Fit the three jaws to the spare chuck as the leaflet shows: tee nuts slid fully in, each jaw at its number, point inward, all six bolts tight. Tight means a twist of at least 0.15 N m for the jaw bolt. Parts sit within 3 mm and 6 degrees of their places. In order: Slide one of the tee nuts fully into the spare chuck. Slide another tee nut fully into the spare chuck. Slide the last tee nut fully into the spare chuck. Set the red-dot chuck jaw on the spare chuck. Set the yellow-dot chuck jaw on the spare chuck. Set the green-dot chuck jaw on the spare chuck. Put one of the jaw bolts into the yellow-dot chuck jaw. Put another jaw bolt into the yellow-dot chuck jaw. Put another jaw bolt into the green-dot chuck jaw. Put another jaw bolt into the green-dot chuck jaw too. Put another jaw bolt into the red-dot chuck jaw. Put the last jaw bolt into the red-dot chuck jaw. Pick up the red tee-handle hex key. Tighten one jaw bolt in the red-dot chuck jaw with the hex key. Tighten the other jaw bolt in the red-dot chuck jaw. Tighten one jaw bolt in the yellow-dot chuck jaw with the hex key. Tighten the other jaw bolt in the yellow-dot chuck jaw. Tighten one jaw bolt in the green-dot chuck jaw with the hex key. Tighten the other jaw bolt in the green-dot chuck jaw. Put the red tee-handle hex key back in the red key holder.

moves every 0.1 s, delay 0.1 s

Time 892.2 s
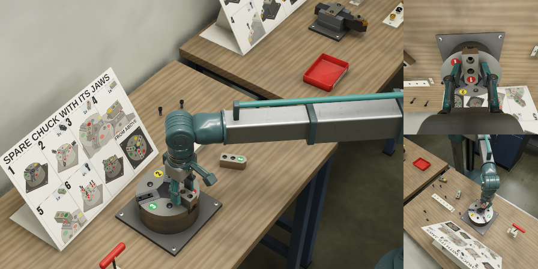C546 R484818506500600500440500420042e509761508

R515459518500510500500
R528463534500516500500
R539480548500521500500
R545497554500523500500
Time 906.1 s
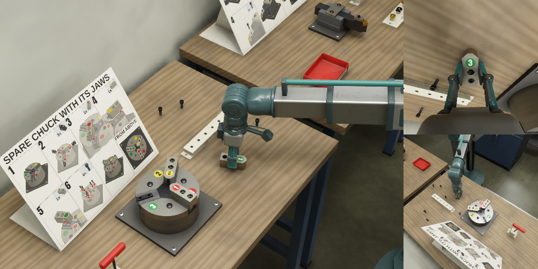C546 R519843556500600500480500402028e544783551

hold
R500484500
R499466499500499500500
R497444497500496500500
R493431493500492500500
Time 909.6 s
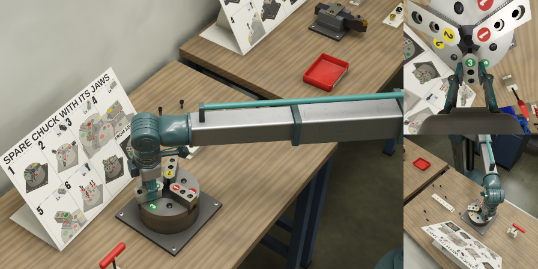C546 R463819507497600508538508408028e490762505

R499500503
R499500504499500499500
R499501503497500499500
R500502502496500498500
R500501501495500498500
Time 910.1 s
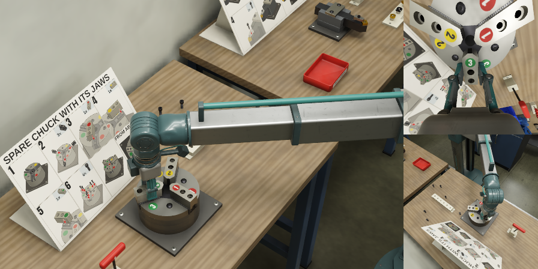C546 R463819508497600506539507408028e489762507

R500501500496500498500
R500502500496500498500
hold
hold
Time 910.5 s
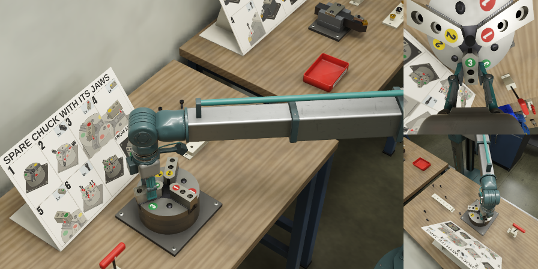C546 R462819509500600500539500408028e487762510

hold
R500501499500500500513
R500502499
hold
R500501499
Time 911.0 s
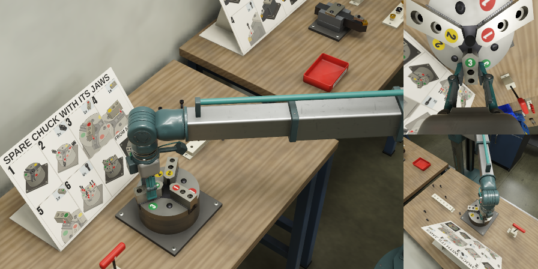C546 R462820509500600500539500408034e487763510

R500496500
R501481502
R502465506500501500500
R507454521500503500500
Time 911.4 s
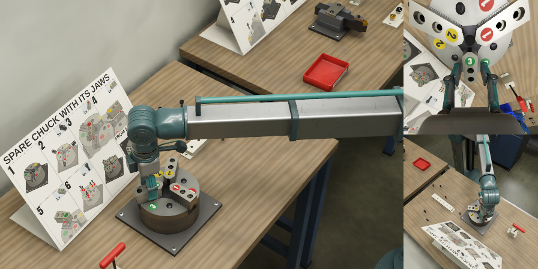C546 R463815509500600500539500408042e488758511

R513453538500506500500
R519466557500508500500
R522481567500508500486
R524498572500508500500
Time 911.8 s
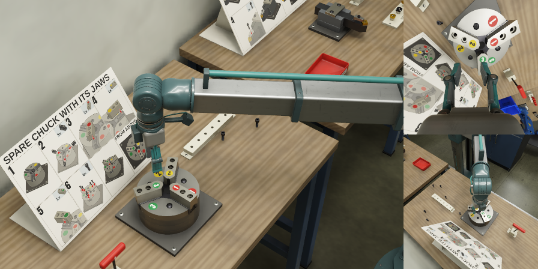C546 R467803522500600500532500405042e491748520

R523511571500508500500
R520530560500509500500
R515548546500509500500
R510560528501508499500
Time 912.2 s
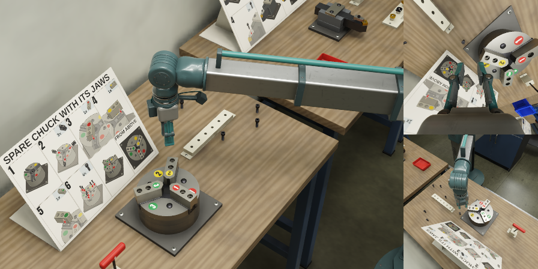C546 R475810546500600499522499402028e500754544

R505562514501507500500
R502554505501505500500
R501542501
R500525500
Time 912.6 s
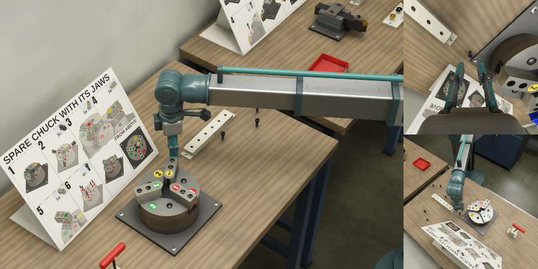C546 R476829550500600500515500401028e501771547

R500511500500501500500
hold
hold
hold
R501509500500506500500
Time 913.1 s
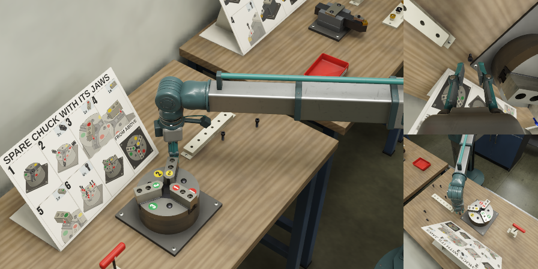C546 R476832550500600500514500401028e501773547

R503518501500512500500
R503523501500513500500
R502521501500510500500
R501513501
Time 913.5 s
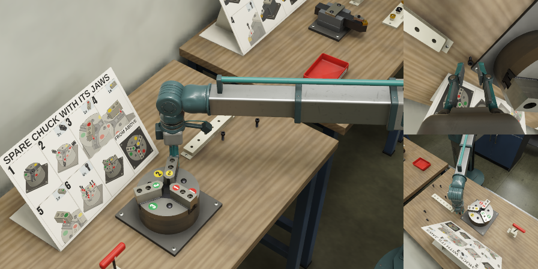C546 R477837550500600500503500400028e502779547

hold
R500502500
hold
R500500500500500500472
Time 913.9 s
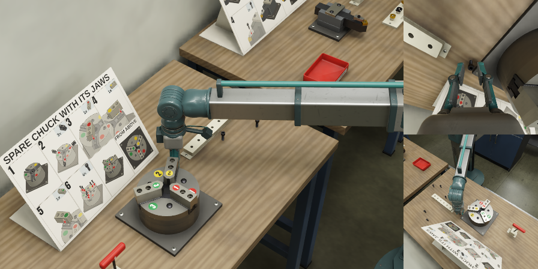C546 R477840550500600500500500400028e502781547

hold
R500500500
hold
hold
hold
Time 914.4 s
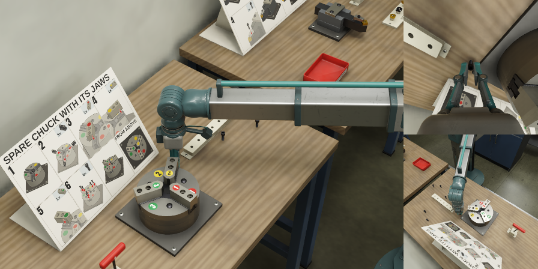C546 R477840550500600500500500400011e502780547

hold
hold
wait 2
R500488500
R500473500500498500500
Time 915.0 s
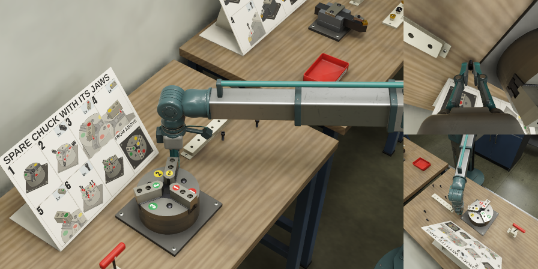C546 R477839550500600500500500400010e502780547

R500454500500486500500
R500442500500472500500
R500435498500460500500
R500434494500455500500
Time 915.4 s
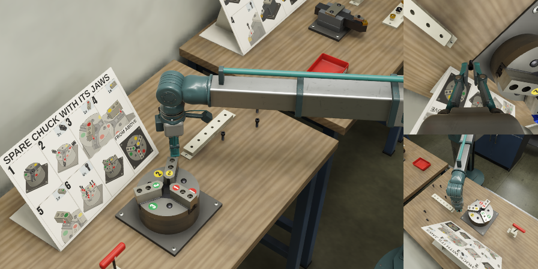C546 R477822550500600500525500403010e502764547

R499440482500453500500
R499450469500453500500
R498470459500457499500
R498488458500464499500
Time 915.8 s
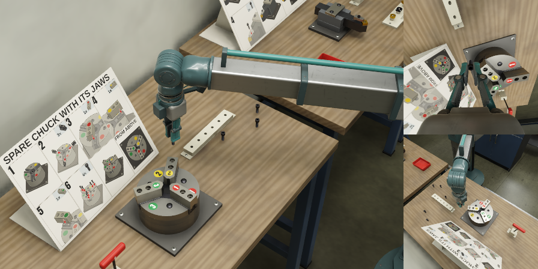C546 R477804542500600500572500430010e502749539

R499505466500475500500
R499512478500486500500
R500511489
hold
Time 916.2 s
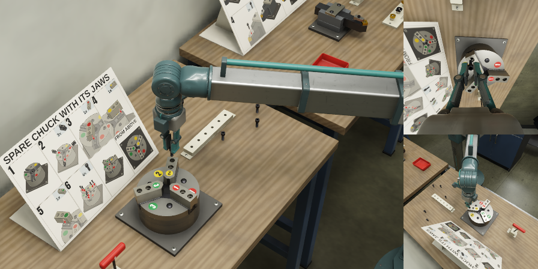C546 R476806533500600500585500448010e501751531

hold
R500500500
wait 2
R500501500
R501502500
R501505500
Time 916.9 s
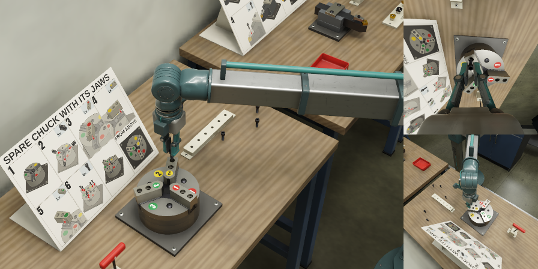C546 R476807532500600500586500448010e501751531

R501506500
R500507500
R500507500
R500507500
